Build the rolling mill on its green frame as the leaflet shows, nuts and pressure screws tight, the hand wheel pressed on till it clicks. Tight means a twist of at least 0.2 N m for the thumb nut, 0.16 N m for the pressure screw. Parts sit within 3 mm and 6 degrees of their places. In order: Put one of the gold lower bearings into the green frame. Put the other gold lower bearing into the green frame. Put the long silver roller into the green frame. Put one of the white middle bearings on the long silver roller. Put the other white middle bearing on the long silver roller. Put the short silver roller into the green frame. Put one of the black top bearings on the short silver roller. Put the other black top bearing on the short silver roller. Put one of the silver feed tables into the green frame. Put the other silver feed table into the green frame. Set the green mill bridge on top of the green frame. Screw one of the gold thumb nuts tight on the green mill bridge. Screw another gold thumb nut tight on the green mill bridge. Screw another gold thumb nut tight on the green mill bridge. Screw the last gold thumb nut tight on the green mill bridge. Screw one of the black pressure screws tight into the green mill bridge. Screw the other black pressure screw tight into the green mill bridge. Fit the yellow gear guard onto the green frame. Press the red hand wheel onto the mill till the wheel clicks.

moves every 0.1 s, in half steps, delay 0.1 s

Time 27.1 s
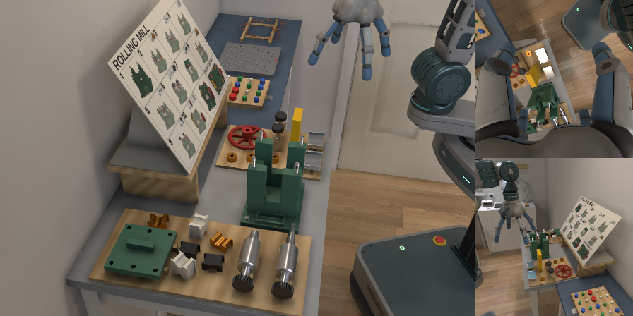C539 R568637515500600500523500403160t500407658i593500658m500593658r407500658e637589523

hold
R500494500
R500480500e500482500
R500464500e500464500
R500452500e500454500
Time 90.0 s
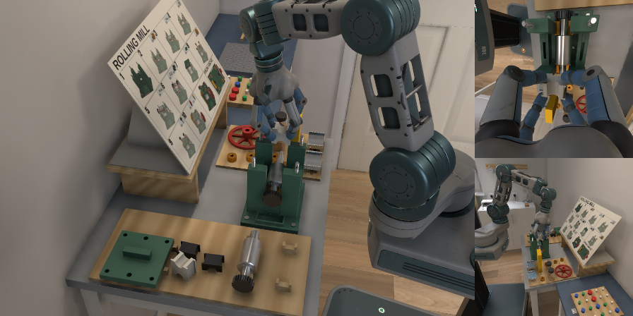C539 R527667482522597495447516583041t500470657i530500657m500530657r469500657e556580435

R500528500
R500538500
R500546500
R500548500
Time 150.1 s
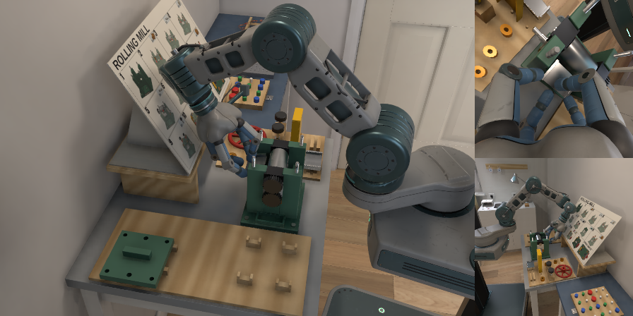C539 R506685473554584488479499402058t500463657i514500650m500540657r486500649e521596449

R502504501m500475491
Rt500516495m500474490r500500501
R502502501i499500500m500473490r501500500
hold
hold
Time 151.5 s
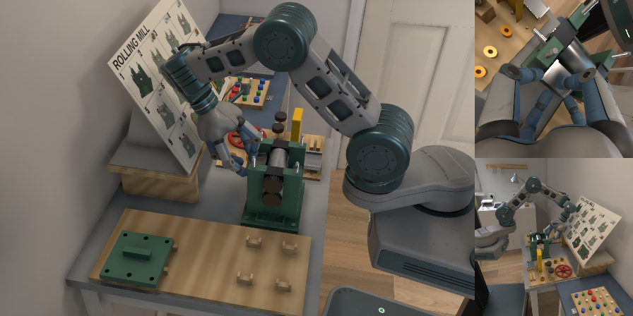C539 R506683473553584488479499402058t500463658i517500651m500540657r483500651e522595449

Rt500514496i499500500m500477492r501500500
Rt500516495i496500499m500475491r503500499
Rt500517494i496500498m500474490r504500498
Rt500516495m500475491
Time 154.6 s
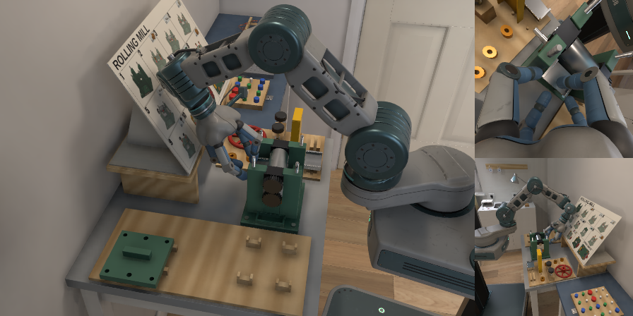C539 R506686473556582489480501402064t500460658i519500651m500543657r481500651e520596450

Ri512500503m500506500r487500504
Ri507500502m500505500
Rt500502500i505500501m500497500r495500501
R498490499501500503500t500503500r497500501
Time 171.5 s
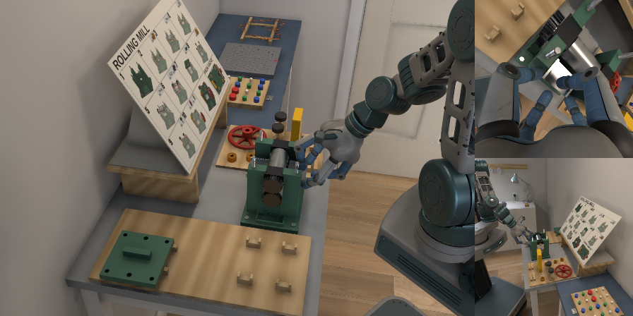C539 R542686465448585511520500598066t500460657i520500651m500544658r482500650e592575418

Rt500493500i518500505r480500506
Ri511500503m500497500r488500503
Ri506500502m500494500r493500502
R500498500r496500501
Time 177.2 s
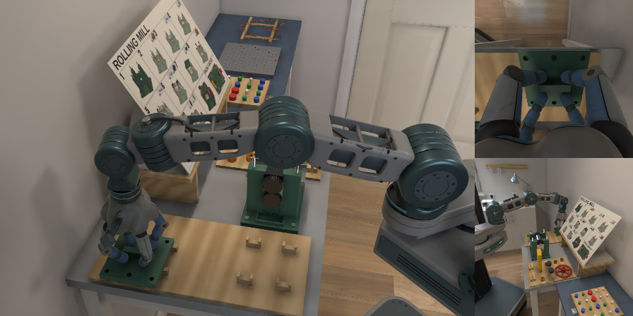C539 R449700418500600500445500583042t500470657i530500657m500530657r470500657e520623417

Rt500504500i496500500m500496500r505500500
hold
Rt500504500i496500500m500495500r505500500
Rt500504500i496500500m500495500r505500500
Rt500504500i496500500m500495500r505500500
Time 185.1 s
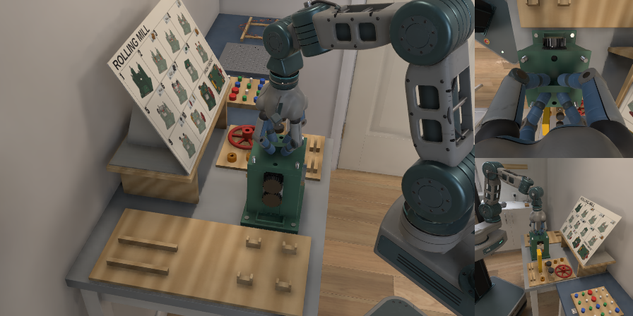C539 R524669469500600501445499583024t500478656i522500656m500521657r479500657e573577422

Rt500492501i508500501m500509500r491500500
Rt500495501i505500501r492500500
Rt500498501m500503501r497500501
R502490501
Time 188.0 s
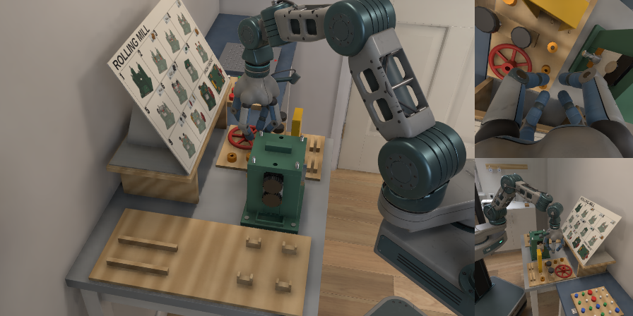C539 R511688505499600493452494412029t500476657i525500658m500524658r476500658e555592456

R492564507503488503500
R499532502
hold
R500500500
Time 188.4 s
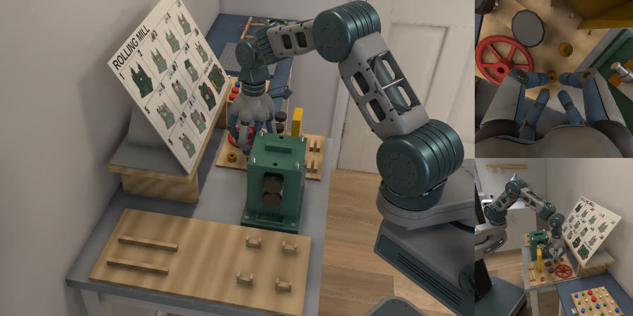C539 R510699507498600494460494408029t500476657i525500658m500524658r476500658e551598462

hold
hold
R502512501503500499500
R501526503504500500500
R501534503504500500500
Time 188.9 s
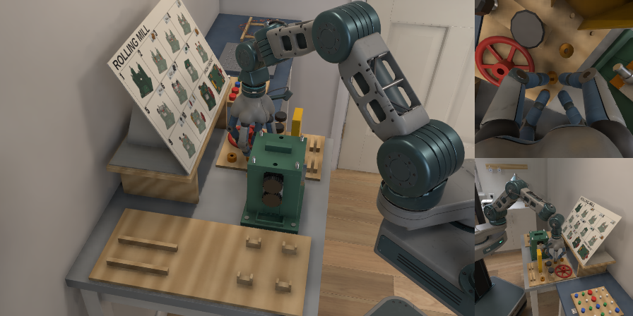C539 R510701507499600495460495408029t500476657i525500658m500524658r476500658e550598462

R501532503504500500500
R501528503
R499520502503500499500
R501512503
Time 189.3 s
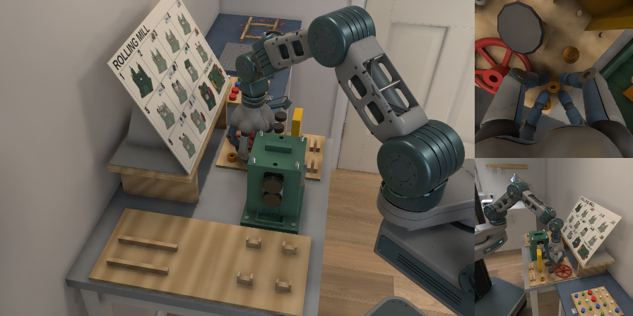C539 R510707508499600497460497408029t500476657i525500658m500524658r476500658e549601463

hold
hold
Rt500504500i495500500m500495500r505500500
hold
Rt500504500i495500500m500495500r505500500
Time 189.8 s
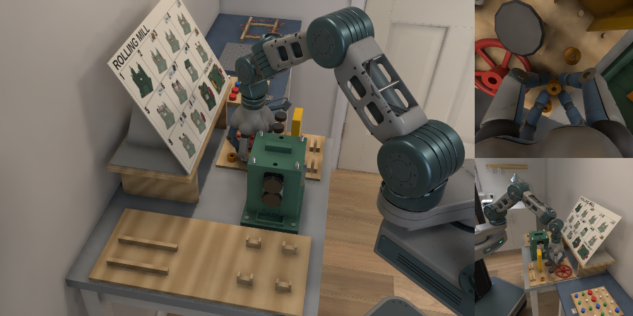C539 R510708508499600498460498408027t500477657i524500658m500523658r476500658e548602463

Ri495500500m500499500r505500500
Ri497500498m500496498r503500498
Rt500504498i492500496m500491496r508500496
Rt500505498
hold
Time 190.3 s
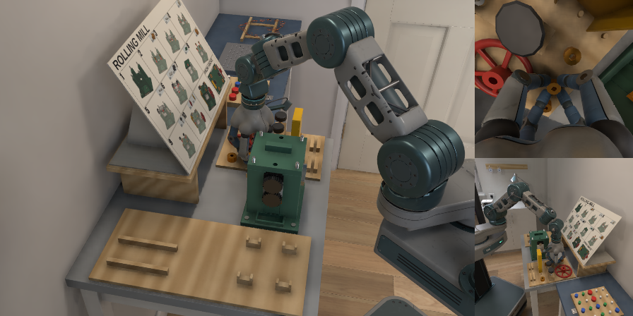C539 R510708508499600498460498408022t500479658i521500658m500521658r479500658e548602463

Rt500504498
hold
R500494500
R500482500
R500472500
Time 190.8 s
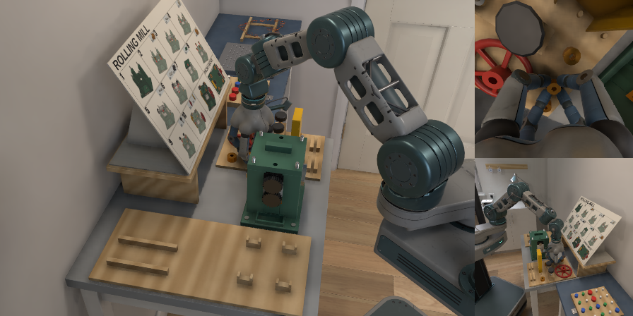C539 R510707508499600498460498408021t500480657i520500657m500520658r480500657e548601463

R500468500
R500474500e507494490
hold
R500496500
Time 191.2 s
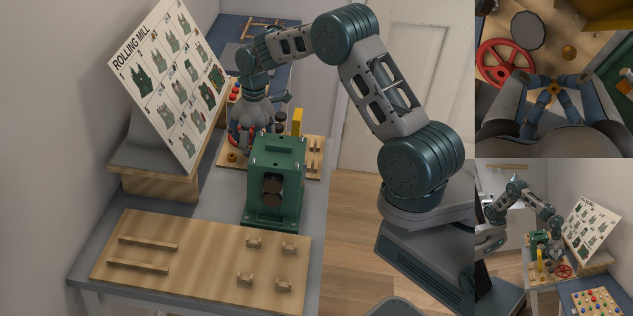C539 R510702508499600498460498408021t500480657i520500657m500520658r480500657e550599461

hold
hold
R496482494500496500500
R492458483500492500500
R485428471500486500500
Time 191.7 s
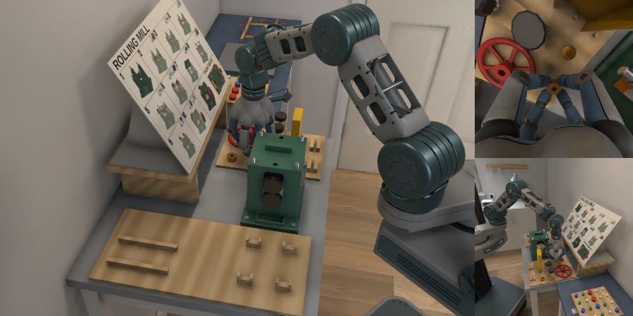C539 R510700507499600498461498408021t500480657i520500657m500520658r480500657e550599460

R482408461500480500500
R481398454500472500500
R482398448500462500500
R487402437498450499500
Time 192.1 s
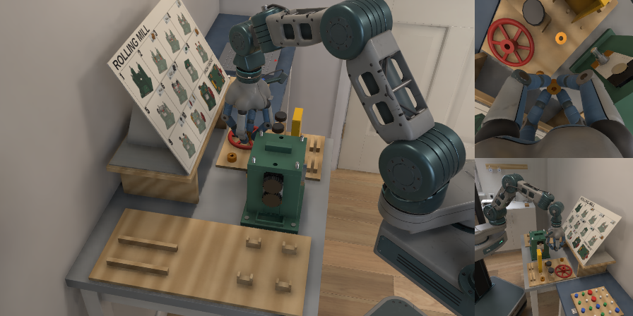C539 R506682500499600499475498403021t500480657i520500657m500520658r480500657e553590452

R492412426498438499500
R504434409498426499500e529472432
R514458397500416500500
R521486391500418500500
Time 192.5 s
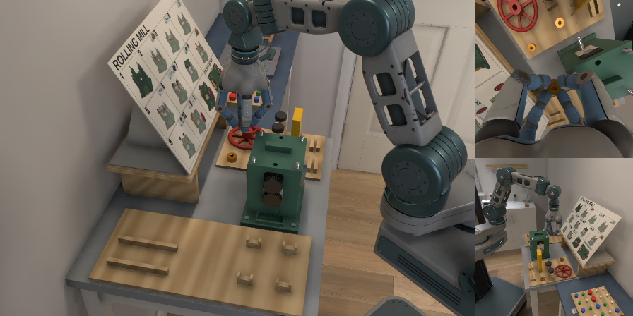C539 R505664484500600498518498402021t500480657i520500657m500520658r480500657e558583439

R525508397499428497500
R521516420499450497500
R515512443498470499500
R508506473
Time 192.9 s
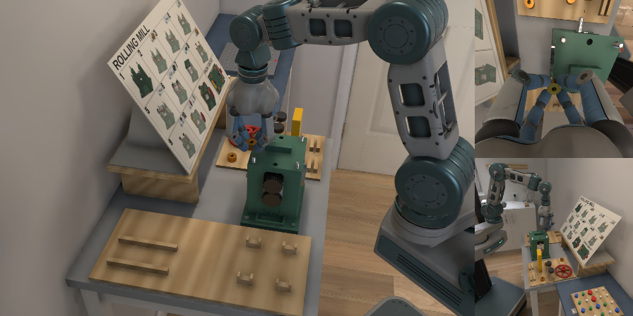C539 R509664463501600499564498423021t500480657i520500657m500520658r480500657e566578425

hold
R500500500500500500500
R500500500
hold
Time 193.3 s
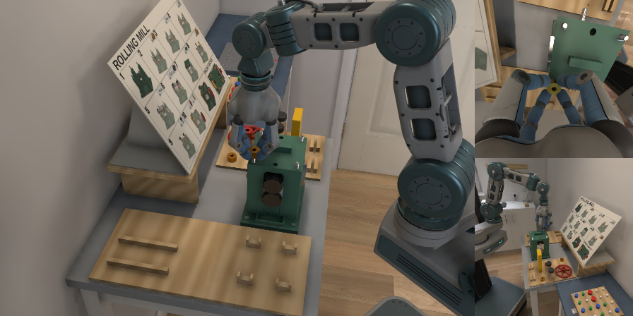C539 R510665460501600498569498427021t500480657i520500657m500520658r480500657e567578423

R500504500
R499512497
R499518497
R499518497
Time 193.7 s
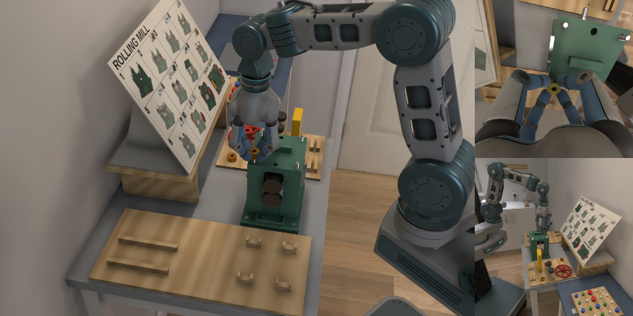C539 R510666459501600498569498427021t500480657i520500657m500520658r480500657e567578423

R500512500
R500506500
hold
hold
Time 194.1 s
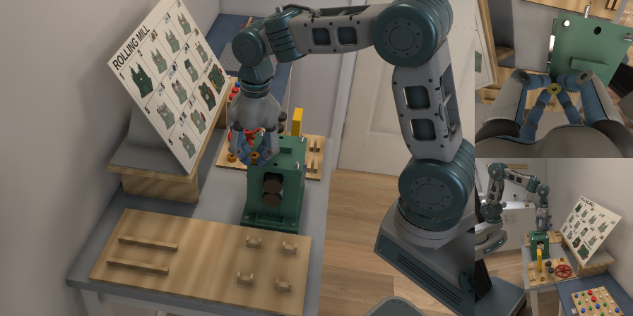C539 R510669459501600498569498427021t500480657i520500657m500520658r480500657e566578423

R498502499500550500500
R498502499500600500500
R498502499500620500500e500506496
R498502499498622499500
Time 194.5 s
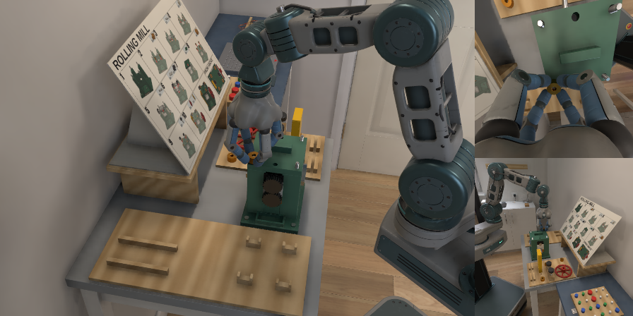C539 R510669459500600498530498404021t500480657i520500657m500520658r480500657e566578423

R497502501500624500500
R497502501500624500500
R499502502500624500500
R499502502500624500500
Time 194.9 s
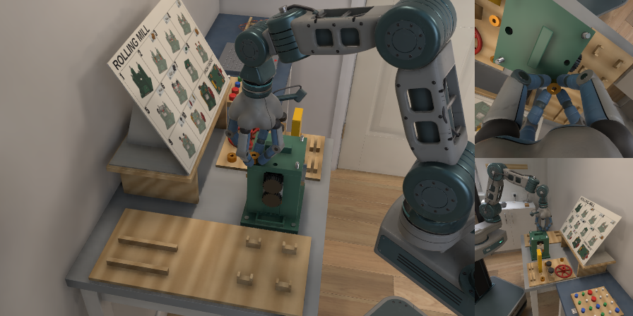C539 R510669459498600498444498417021t500480657i520500657m500520657r480500657e567579422

R499502502500624500500e503506493
R499502502500624500500
R498502504500624500500
R500502504500624500500
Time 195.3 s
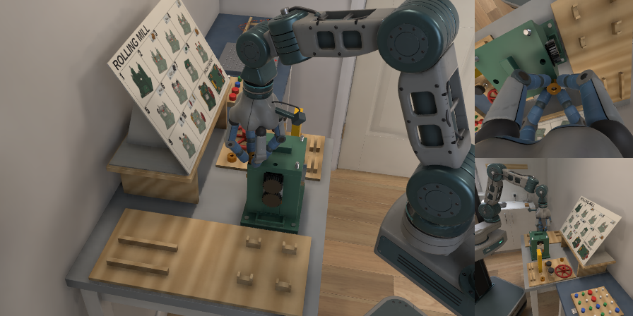C539 R510669459498600500400498492021t500480657i520500657m500520657r480500657e567579421

R501502503499624502500
R501502503499624502500
R501502503500622500500
R501502503500622500500e495510496
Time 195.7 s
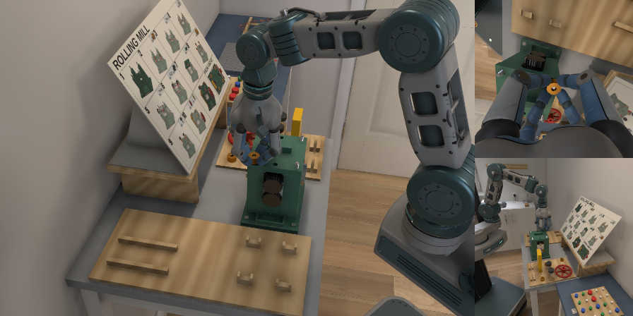C539 R510669459498600502432498573021t500480657i520500657m500520657r480500657e568579421

R501502503500624500500
R501500503500624500500
R501502503500622500500
R502500501500622500500
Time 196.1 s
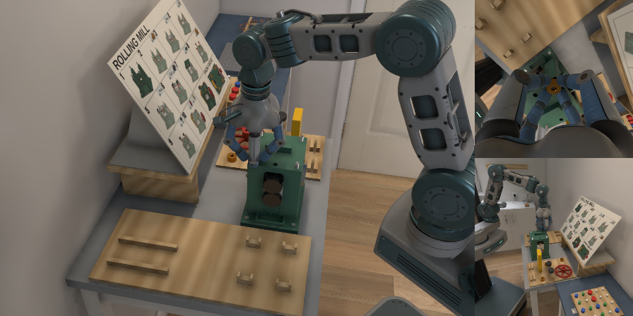C539 R510669459501600502515498599021t500480657i520500657m500519657r480500657e567581420

R502500501500624500500
R502502501500624500500
R500500500500622500500e498510499
R500500500500622500500t500503499i495499498m500494498r505499498
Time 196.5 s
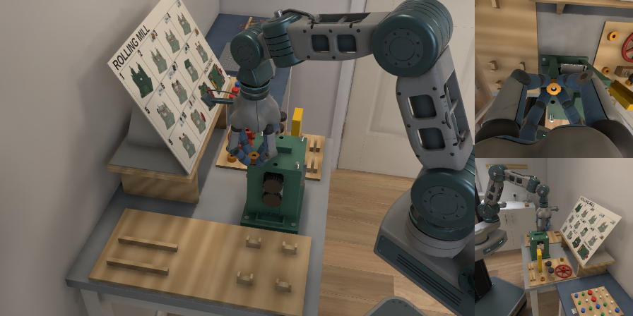C539 R510669459502600501587498550021t500480657i520500657m500520657r480500657e566581421

R500500500500622500500t500501499i498500499m500498499r502500499
R500502500500606500500t500499500i501500500m500501500r499500500
R500502500500522500500t500497500i503500500m500503500r497500500
R503500499500432500500t500497500i503500500
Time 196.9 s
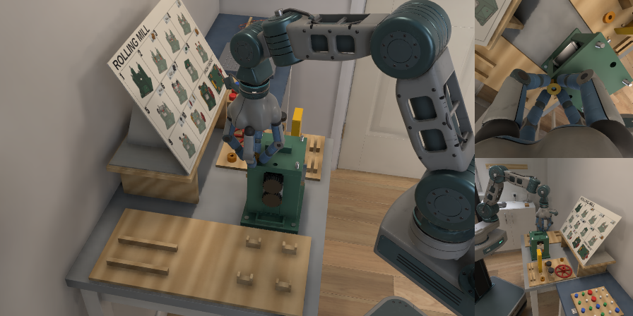C539 R510669459502600499597498476023t500479657i521500657m500521658r479500657e566582421

R502500501500388500500
R502500501500378500500
R500500500500376500500m500502500r499500500e502500495
R499500502500378500500i501500500r499500500
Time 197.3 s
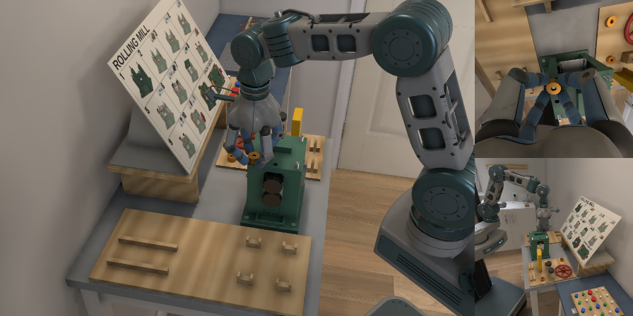C539 R510669459502600501585498552028t500476657i524500657m500523658r477500657e566581421

R500500500500378500500r499500500
R501498503500378500500
R501500503500378500500
R499500502500378500500e505498498
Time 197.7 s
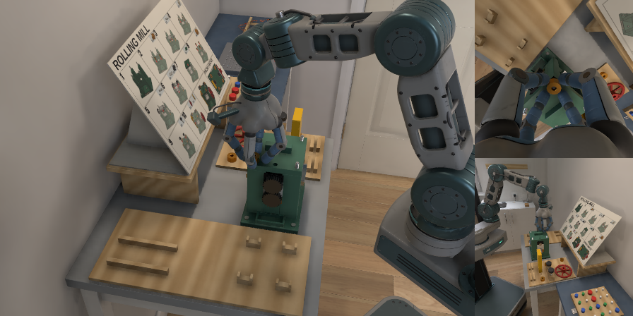C539 R510669460501600502513498599029t500476657i524500657m500524658r476500657e566580420

R499500502500378500500
R500500500500378500500
R499500502500378500500
R497500501500378500500e501500503
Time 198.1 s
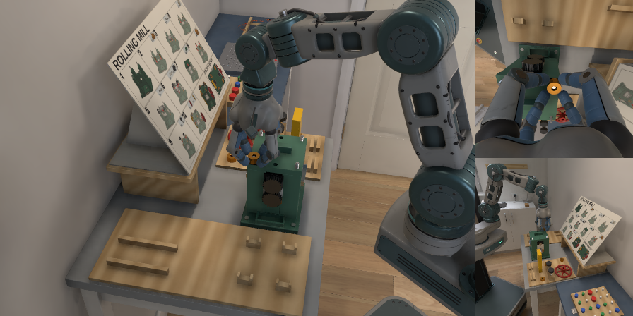C539 R510669460498600502430497572029t500476657i524500657m500524658r476500657e567579420

R498498499500378500500
R501500498500378500500
R500500500500378500500
R498500499500378500500
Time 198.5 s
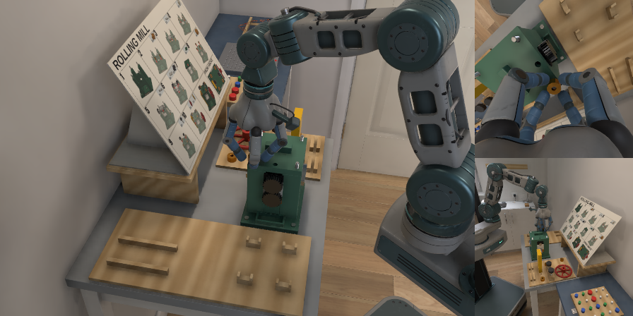C539 R510669460497600500400497490029t500476657i524500657m500524658r476500657e568579421

R500500500501378498500e495504502
R500500500500378500500
R501500498500378500500
R500500500500378500500
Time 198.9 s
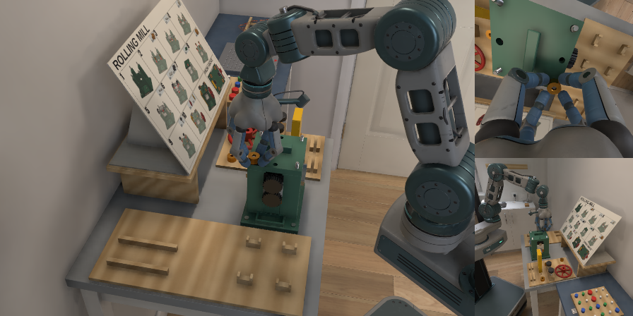C539 R510669459498600498445497416029t500476657i524500657m500524658r476500657e567579422

R500500500500378500500
R501500498500378500500t500504501i495500500m500494500r505500500
R501500498500378500500e497504497
R501500498500386500500t500504500i495500500m500494500r505500500
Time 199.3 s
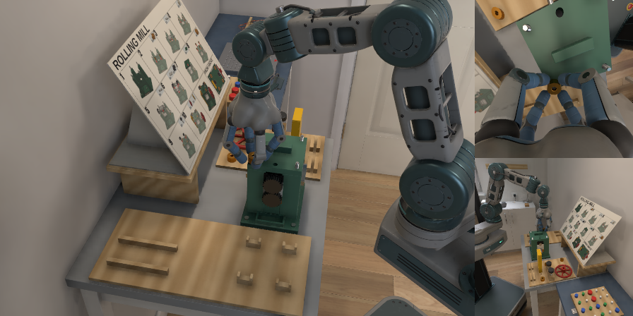C539 R510669459501600497531497405025t500478658i522500658m500522658r478500658e566578424

R501500498502426501500t500501500i499500500m500499500r505500500
R500500500t500504498i496500498m500496498r503500498
R500500500500496500500t500507497i491500496m500491496r508500496
Rt500506497i492500496m500492496r506500496
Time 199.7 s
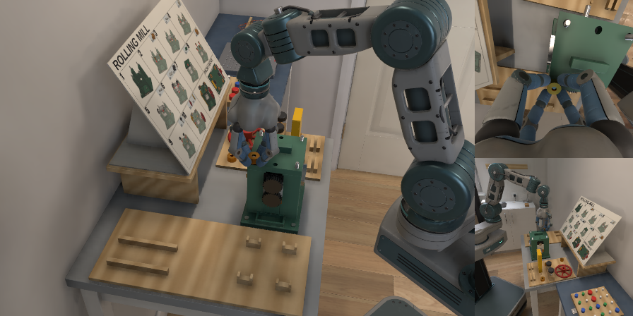C539 R510669459501600498569498427022t500479658i522500658m500520658r480500658e566579423

Rt500504498i494500497m500494497r505500498
R500498500500528500500
R500498500500574500500
R499500502500608500500t500505498
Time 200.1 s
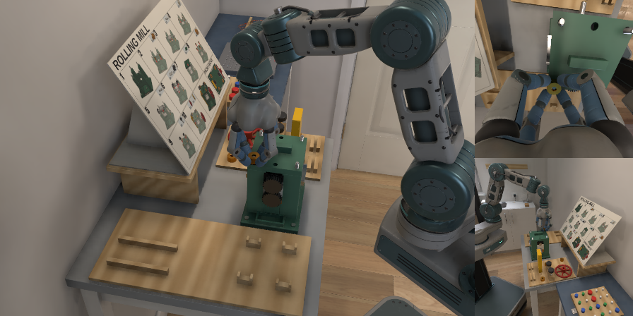C539 R510669459502600498557497418021t500479657i521500657m500520658r480500657e565579423

R499500502500620500500i493500497m500493497r506500497
R499498502500624500500i492500497m500492497r507500497
R499498502500624500500t500506498
R500500500500622500500m500491496e506504492
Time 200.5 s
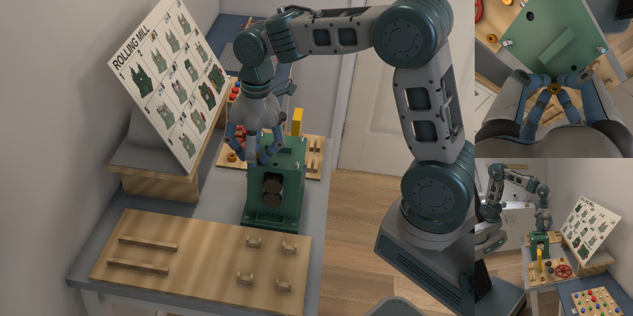C539 R510669459499600498474498404021t500479657i521500658m500520658r481500657e566579423

R500500500500622500500i491500496
R500500500500622500500
R499500502500622500500
R499498502500622500500
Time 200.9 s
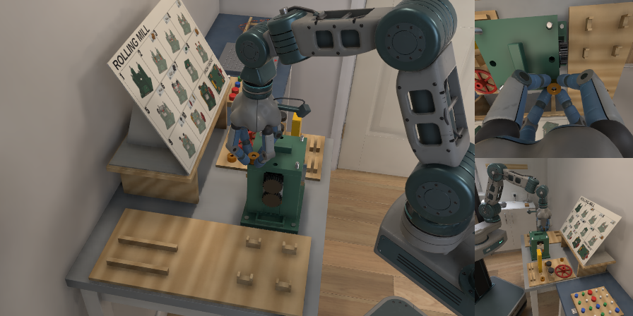C539 R510669459498600499413498450021t500480658i521500657m500519658r481500657e567579422

R499500502500622500500
R499500502500622500500
R502500501500624500500e501508492
R502500501500624500500
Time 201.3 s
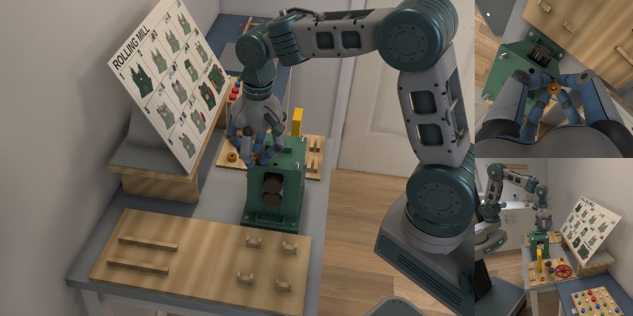C539 R510669460498600501411498546021t500479658i521500657m500519658r481500657e567579421

R500500500500622500500
R501500503500622500500
R501500503502622501500
R502500501502622501500
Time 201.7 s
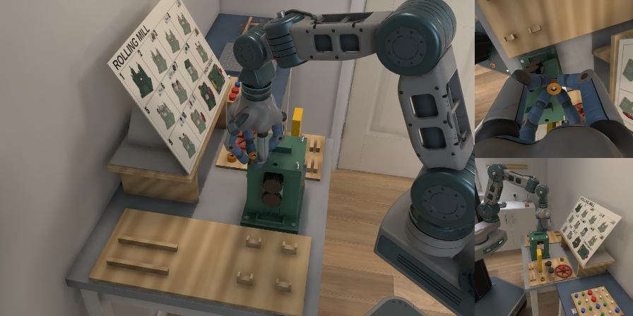C539 R510669459500600502481498598021t500480658i521500657m500519658r481500657e567580420

R502500501500624500500
R501500503500624500500e496510500
R499500502500622500500
R500500500502622501500
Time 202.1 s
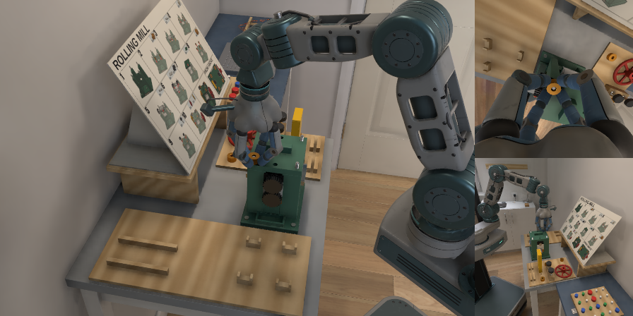C539 R510669459502600501565498576021t500480658i521500657m500519658r481500657e566581420

R500500500500622500500
R500500500500622500500t500503498i496500498m500496498r504500498
R499500502500622500500t500499500i501500500m500499500r499500500
R500500500500570500500t500498500i502500500m500502500r498500500
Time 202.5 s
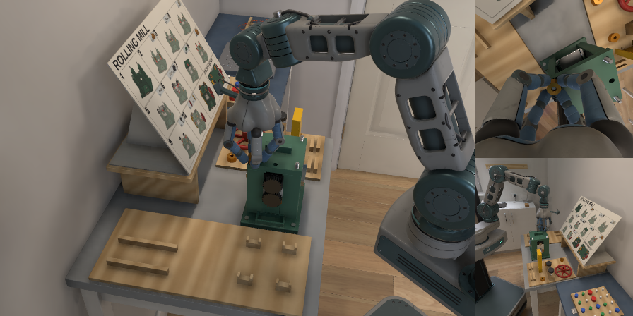C539 R510669459503600499600497497022t500479658i521500657m500520658r480500657e565582421

R502500501500474500500t500496500i504500500m500504500r496500500
R500500500500404500500e503502493
R500500500500380500500i501500500
R503500499500376500500
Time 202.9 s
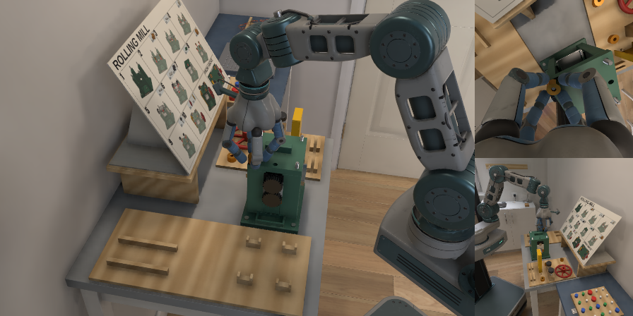C539 R510669459502600500598498521029t500475658i524500657m500523658r476500658e565582421

R502500501500378500500m500501500
R499500502500378500500
R499498502500378500500e504500495
R502500501500378500500i501500500
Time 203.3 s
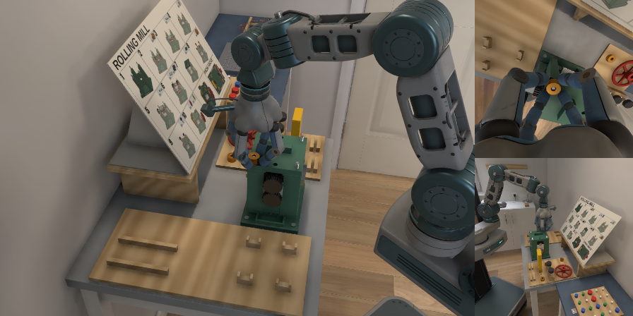C539 R510669459502600502545498589030t500475658i524500657m500524658r476500658e566581420

R502500501500378500500
R499500502500376500500
R499500502500378500500
R500500500500378500500
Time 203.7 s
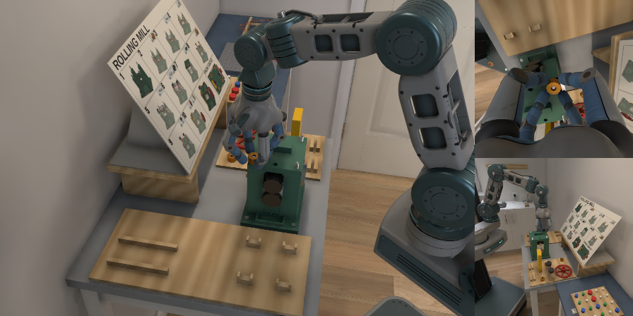C539 R510669460499600502458498591030t500475658i525500657m500525658r476500658e567580420

R499500502500378500500e501502503
R500500504500378500500t500502499
R504500515500380500500t500504499
R504502526500378500500
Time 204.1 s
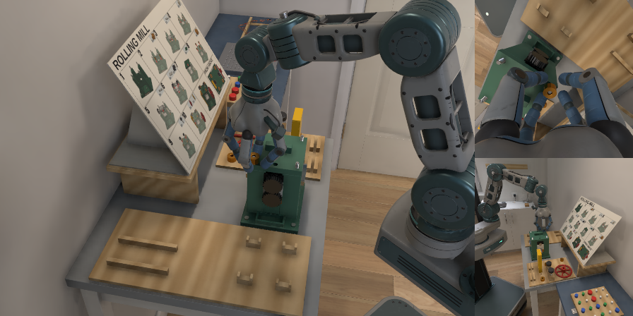C539 R510669458497600501403497524031t500474658i525500657m500525658r471500659e568580420

R498502504501376498500t500501500
R498500495502376501500
R499500497500376500500i498500500e497502503
R499500497500376500500t500499500i499500500
